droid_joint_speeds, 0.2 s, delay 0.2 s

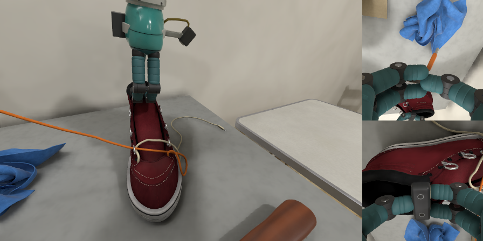R joints 91 37 -73 89 85 -78 -116, 503 -4 944, 13 15 -98, -98 -11 -14, 12, tips 0 -16 129, 12 14 131, -12 13 130. L joints 107 99 -89 131 99 -66 -104, 390 273 1054, 29 -15 -94, 90 37 22, 0, tips 0 6 130, 12 -2 130, -12 -2 130. Torso joints 481. Base. Head -12 30. Camera 197 -19 1060, 85 -18 -50, -21 -98 0

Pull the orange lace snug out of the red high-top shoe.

[-0.04, -0.03, -0.02, -0.02, -0.05, 0.04, 0.00, 1.00, 0.000, 0.000, 0.000, 0.000, 0.000, 0.000, 0.000, 0.000, 0.000, 0.02, 0.20, 0.07, -0.14, 0.19, -0.14, -0.35, 1.00, 0.000, -0.005, 0.000, 0.000, 0.000, 0.000, 0.000, 0.000, 0.000, 0.000, 0.000, 0.000, 0.00, 0.00, 0.00]
